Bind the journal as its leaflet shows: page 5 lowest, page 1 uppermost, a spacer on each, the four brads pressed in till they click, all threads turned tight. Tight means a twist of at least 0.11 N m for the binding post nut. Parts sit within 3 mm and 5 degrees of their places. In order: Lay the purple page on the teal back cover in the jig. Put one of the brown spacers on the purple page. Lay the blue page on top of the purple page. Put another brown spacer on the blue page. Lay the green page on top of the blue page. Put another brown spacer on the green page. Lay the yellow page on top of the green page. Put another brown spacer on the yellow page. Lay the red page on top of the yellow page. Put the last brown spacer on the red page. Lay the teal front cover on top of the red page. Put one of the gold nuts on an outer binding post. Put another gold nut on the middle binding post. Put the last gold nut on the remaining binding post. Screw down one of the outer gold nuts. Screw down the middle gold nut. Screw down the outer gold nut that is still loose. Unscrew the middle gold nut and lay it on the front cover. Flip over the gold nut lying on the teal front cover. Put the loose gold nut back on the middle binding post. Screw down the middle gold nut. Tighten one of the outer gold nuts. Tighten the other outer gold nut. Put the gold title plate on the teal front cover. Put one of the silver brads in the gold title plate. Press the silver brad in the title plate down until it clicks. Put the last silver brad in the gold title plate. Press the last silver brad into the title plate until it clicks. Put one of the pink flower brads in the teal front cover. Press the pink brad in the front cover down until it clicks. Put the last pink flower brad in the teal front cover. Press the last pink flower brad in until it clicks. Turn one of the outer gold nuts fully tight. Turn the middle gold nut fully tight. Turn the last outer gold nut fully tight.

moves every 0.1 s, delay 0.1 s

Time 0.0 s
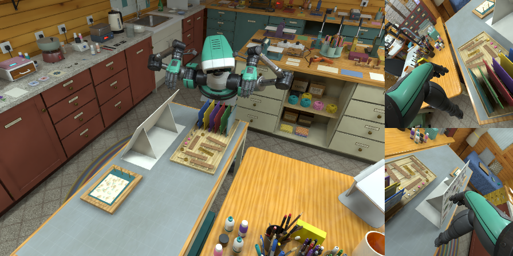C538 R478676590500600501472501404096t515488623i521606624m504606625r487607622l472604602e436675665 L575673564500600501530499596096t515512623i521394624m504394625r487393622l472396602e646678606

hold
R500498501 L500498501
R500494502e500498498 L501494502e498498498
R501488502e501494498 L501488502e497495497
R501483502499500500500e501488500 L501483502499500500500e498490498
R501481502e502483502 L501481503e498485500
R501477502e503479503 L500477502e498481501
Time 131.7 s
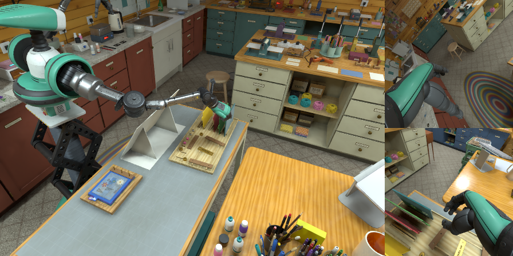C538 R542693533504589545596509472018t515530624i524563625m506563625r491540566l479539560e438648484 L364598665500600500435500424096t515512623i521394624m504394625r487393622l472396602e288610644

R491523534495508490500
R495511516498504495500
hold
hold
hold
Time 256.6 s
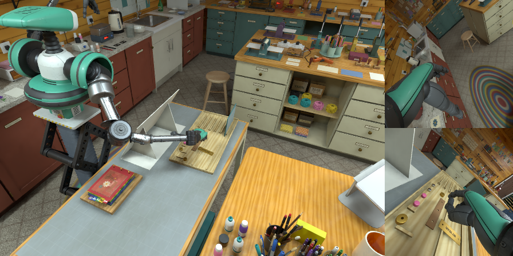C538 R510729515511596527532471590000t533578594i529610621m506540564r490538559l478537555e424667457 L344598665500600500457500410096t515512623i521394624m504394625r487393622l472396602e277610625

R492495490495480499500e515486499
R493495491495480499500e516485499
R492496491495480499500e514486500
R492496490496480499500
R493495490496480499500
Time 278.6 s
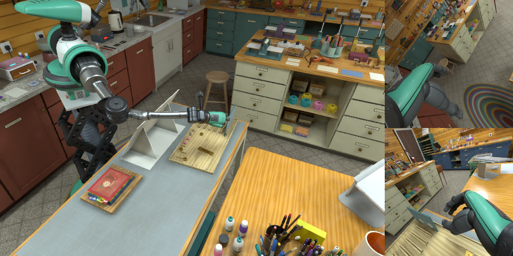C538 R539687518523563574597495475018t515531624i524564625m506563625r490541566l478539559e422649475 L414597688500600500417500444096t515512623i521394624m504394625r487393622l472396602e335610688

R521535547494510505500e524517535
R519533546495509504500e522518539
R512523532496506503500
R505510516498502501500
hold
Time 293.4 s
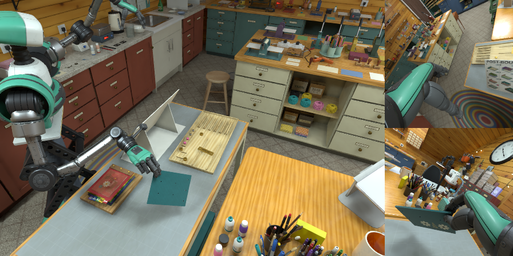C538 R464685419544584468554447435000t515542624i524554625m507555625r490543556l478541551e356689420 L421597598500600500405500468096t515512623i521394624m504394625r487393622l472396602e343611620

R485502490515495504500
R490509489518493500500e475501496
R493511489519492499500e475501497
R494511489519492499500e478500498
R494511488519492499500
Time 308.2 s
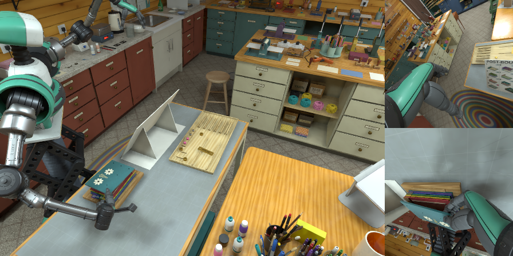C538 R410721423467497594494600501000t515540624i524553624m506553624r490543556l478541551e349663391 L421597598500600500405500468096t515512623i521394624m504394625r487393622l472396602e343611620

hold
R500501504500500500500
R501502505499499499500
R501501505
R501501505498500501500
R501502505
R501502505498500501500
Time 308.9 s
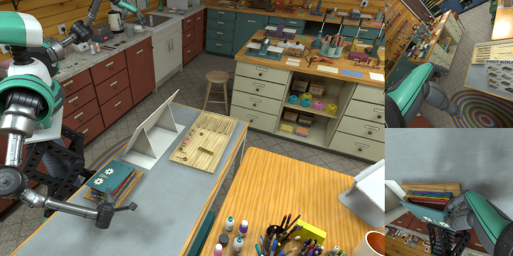C538 R411721423466499594495600499000t515540624i524553624m506553624r490543556l478541551e349663391 L420597597500600500405500468096t515512623i521394624m504394625r487393622l472396602e343611620

R501502504498500501500
R500502503497500502500
hold
hold
hold
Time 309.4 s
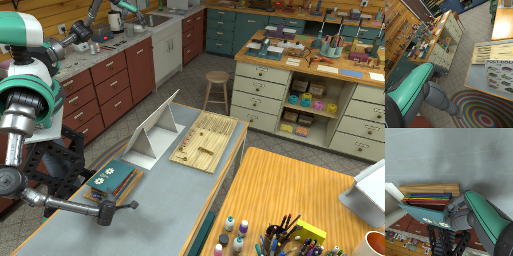C538 R411721424466502594493600495000t515540624i524553624m506553624r490543556l478541551e349662390 L420597598500600500405500468096t515512623i521394624m504394625r487393622l472396602e343611620

hold
Rt507545471i494476486m498479487
R499500502t503524489i497488494m499489494
R500499502t500499500i501500500m500499500
R500498502i500501500m500501500
R500498502t500499500i500502500m500502500
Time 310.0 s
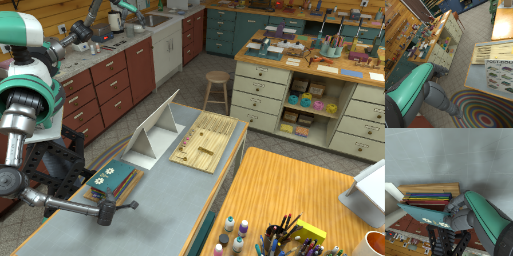C538 R411721424466502594492600495000t515539624i524553625m506554624r490543556l478541551e349662390 L421597598500600500405500468096t515512623i521394624m504394625r487393622l472396602e343611620

Rt500500499i499502499m500502499
R500499502t500498499i500503500m500503500
R500498502t500492499i500508500m500509500r500500503l501498502
Rt500493500i500507501m500511501r500498506l501498505
Rt500496501i500504501m501511501r500496505l500499504
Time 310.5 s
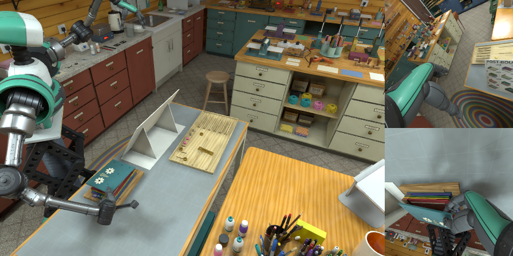C538 R411720424466502594492600495009t515535624i524559624m506558624r490543557l478541551e349662390 L421597598500600500405500468096t515512623i521394624m504394625r487393622l472396602e343611620

R499501502499500500500m501510502r500498505l500499503
R500500502494499498500m501508502r500501503l500500502
R501500501488499496500t500501500i500499500r500501503
R501499500485499495500r500500502l501500502
R501499500485499494500
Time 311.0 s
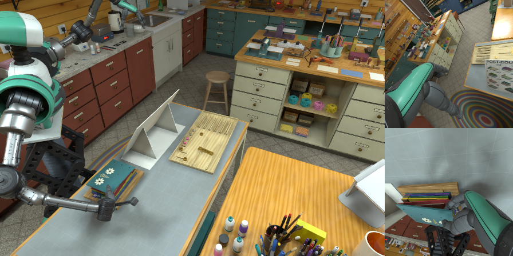C538 R411720424466510593495599487020t515531625i524563626m506567625r490541564l478539557e348660389 L421597597500600500405500468096t515512623i521394624m504394625r487393622l472396602e343611620

R501499500485498494500m500502501r500499501l500500502
R501499501485498495500l500500502
R501499501485499495500m500497500e499489495
R501499501486499495500m500494499
R500500501491499497500i499499499m500493499
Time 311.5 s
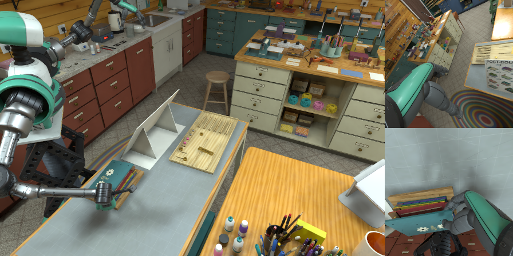C538 R412720423466537586505592462020t515531624i524563626m507569626r490540566l479539560e344655386 L421597597500600500405500468096t515512623i521394624m504394625r487393622l472396602e343611620

Ri500499500
Rm499496499
Rm500498500
Rm500499500
Rt500501500i500499500
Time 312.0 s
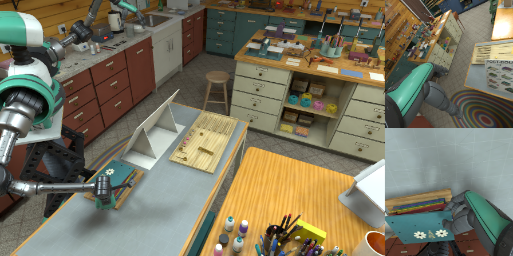C538 R412720423466545583508589455016t515531625i524562626m506562625r490540566l479539560e343653386 L421597597500600500405500468096t515512623i521394624m504394625r487393622l472396602e343611620

R500500501503500501500t501504499i500497499m500498499
R500499501508500503500t501511497i499494498m500495498r500500498l500500498
R501499500512500504500t500501500i499500500m500498500r500500501l501500500
R501499500513500505500i500502501r500500501
R501499500513500505500l500500501
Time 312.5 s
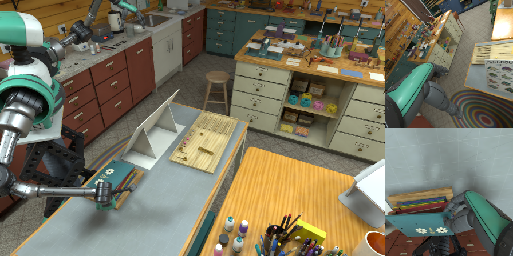C538 R412720422465533587504594466008t515537623i523559625m507560625r490540566l479539559e344654386 L421597598500600500405500468096t515512623i521394624m504394625r487393622l472396602e343611620

R500499501513500505500
R499500501513501504500
R499501500513501504500
R499502500510500503500
R500501501
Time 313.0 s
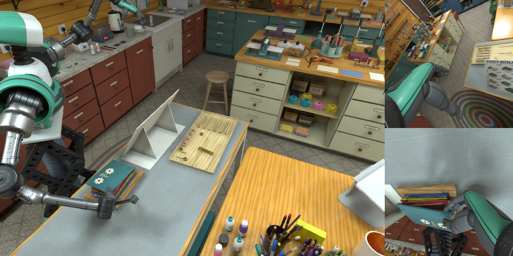C538 R412719422464510593496599488012t515533624i524561626m507561625r490540566l478539560e349658388 L421597598500600500405500468096t515512623i521394624m504394625r487393622l472396602e343611620

R500500502m499500500
R500500502500500500500t500501500i500498500m499499500
Rt500505500i500494500m500495500
hold
Rt500505500i500493499m500494499
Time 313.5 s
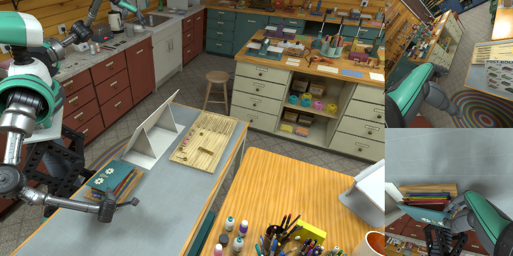C538 R412719422463507593496599491007t515536624i524557626m506558626r490540566l478539560e350659389 L421597598500600500405500468096t515512623i521394624m504394625r487393622l472396602e343611620

Rt500504500i500494499m500494499
Rt501510496i499494498m500494497r500500499
Rt504531485i496486493m499486492r500500497l501500498
Rt508545470i494478488m498479486
R499500502t508547467i494475486m498477485r500500497l501500497
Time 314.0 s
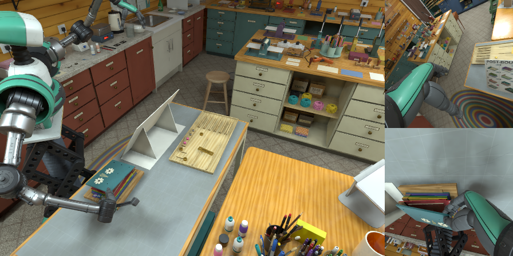C538 R412719422463507593496599491000t515540624i523553625m506554625r490540564l479539559e350659389 L421597598500600500405500468096t515512623i521394624m504394625r487393622l472396602e343611620

Ri494474486m498476485r500500497
Ri494474485r500500497l501500497
Rr500500497
Rr500500497l500500498
Rl500500498
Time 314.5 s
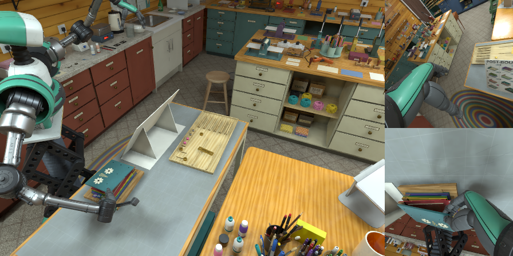C538 R412719422463507593496599490000t515541623i523553625m506554625r490540560l479539555e350659389 L421597597500600500405500468096t515512623i521394624m504394625r487393622l472396602e343611620

R500500501500500501500
R500500498500498502500r500501498l500501498
R501501495499496504500
R501501497495497505500
R501502501492499505500r499501499l500501499
R500501503493499503500
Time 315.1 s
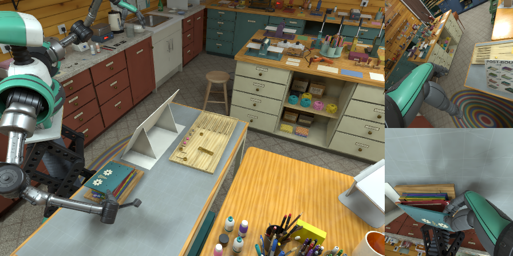C538 R412719420460508591492599488000t515541623i523553625m506554625r491541557l479540552e354658389 L421597597500600500405500468096t515512623i521394624m504394625r487393622l472396602e343611620

hold
Rm498476484r500502499l500501499
hold
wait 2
Li501500500r500511501l500502501
Li502500500m501500500r500542494l502524507
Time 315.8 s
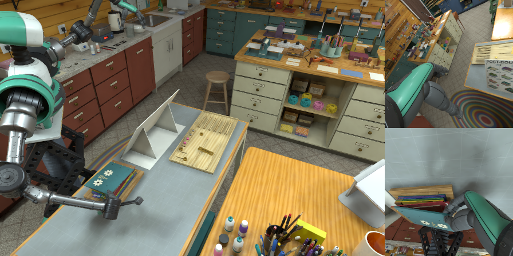C538 R413719420459513590490598482000t514541623i523553625m506554625r490543556l478542550e354656388 L421597597500600500405500468096t515512623i521394624m504394625r487393622l472396602e343611620

Li502500500m502500500r502563467l506554496
Lr503550448l507561468
Ll505538455
Ll501511465
Ll500500486
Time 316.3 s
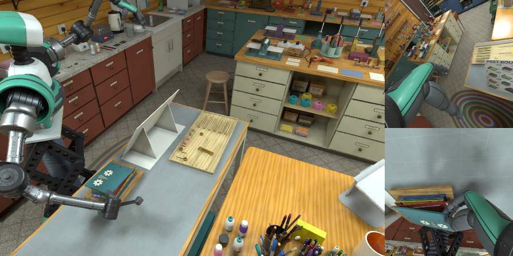C538 R413719420459513590490598482000t514541623i523553625m506554625r490543556l478542550e354656388 L421597598500600500405500468096t515512623i523394624m506394625r490460580l478459586e343611620

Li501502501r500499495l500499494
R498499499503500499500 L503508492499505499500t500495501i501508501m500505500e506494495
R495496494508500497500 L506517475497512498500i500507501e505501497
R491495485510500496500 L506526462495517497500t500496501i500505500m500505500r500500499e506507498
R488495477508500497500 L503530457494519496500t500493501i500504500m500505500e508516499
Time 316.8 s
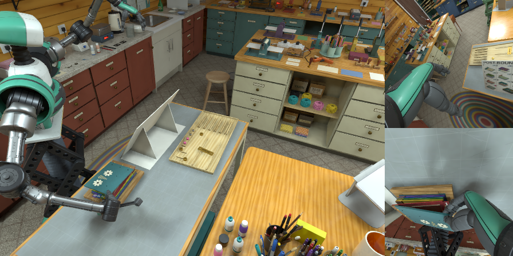C538 R412719419459509591492599486000t515541623i523553625m506554625r490543556l478542550e354657388 L422600593501600499403501475094t515508624i524402626m506398625r490459566l479461560e342612621

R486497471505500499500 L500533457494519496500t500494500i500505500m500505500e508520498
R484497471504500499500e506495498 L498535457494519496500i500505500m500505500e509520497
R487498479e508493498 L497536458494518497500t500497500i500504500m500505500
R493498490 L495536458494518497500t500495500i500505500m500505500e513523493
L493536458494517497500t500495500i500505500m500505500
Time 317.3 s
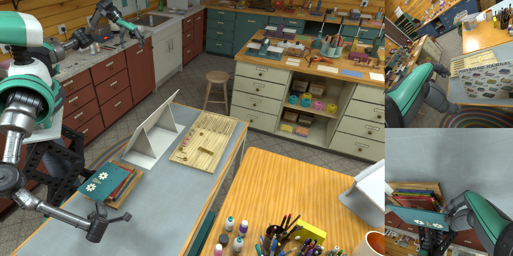C538 R406717405460502592495600495000t514541623i524553625m506553624r490543556l478542550e351655387 L422615570505599489400506506080t515501624i524408625m506405625r490460566l479461560e340622623

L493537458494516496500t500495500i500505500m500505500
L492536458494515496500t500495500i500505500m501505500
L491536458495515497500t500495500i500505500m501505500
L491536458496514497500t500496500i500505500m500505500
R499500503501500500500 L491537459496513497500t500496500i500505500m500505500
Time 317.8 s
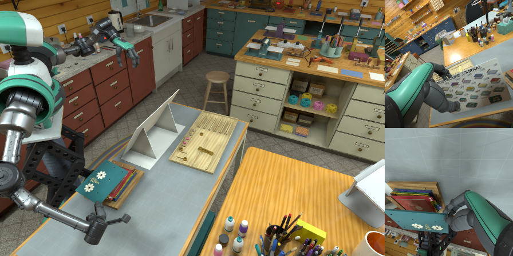C538 R406717404460502591495600495000t514542623i524553625m506553624r490543556l478542550e352654387 L418632547507597479406513532064t515493624i524416625m507413625r490460566l479461560e340635622

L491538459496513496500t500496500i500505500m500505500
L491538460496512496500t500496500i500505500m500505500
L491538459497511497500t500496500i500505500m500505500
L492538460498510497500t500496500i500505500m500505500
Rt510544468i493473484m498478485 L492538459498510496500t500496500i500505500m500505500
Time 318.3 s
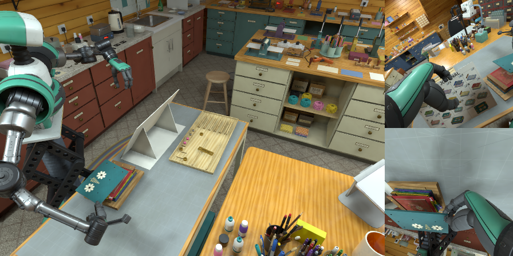C538 R406717404460502591495600496000t514542623i524553625m506553624r490543556l478542550e352654387 L413650525507596472416521550050t515487624i524424626m506421625r490460566l479461560e343647618

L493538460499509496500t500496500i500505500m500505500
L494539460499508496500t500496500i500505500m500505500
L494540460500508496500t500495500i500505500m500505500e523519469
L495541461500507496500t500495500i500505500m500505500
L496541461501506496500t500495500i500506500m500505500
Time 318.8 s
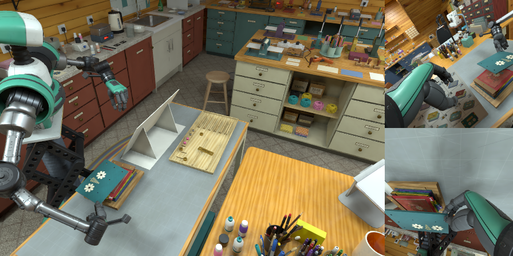C538 R406717404460502591495600496000t514542623i524553625m506553624r490543556l478542550e352654387 L409669504509595469427527562036t515481624i524432626m506429625r490460566l479461560e348657609

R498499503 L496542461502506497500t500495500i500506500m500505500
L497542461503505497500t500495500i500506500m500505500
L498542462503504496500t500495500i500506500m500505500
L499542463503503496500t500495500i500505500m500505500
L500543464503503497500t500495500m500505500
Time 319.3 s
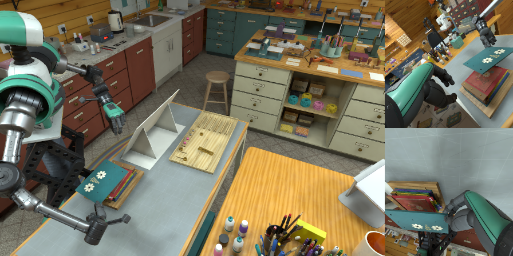C538 R406717404460502591495600496000t514542623i524553625m506553624r490543556l478542550e352654387 L408689483511595472435528570020t515474625i524441626m506437625r490460566l479461560e354667595

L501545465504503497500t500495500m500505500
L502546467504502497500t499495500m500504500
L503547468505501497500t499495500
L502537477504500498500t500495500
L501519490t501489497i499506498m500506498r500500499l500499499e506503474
